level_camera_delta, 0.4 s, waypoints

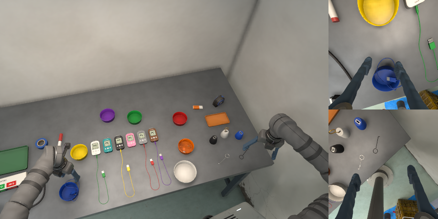R 502 1034 470, 0 100 0, 94 0 -33, 124. L -422 1171 384, 0 100 0, 96 0 -30, 61. Camera 1227, 3 83 56, 100 -4 0

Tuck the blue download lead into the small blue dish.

R499500500500500500500 L488542500500501501451
